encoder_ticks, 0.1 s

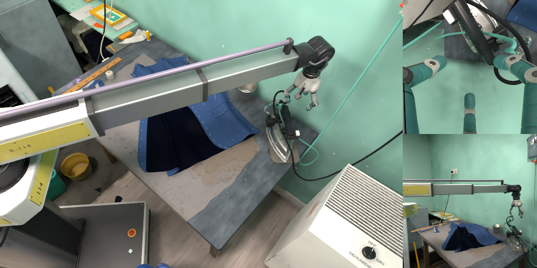R joints -17 274 274 0 -83 -94, 1020 304 1072, 11 4 -99, -36 93 0, 73, tips 0 -44 147, 39 23 147, -38 22 147. Torso joints 835. Camera 568 -354 1840, 5 56 -83, 100 -7 1
1851,274,274,2053,1103,978,73,0,-44,147,39,23,147,-38,22,147,835

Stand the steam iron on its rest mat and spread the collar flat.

1846,268,268,2053,1103,978,72,0,-43,147,38,23,147,-37,22,147,834
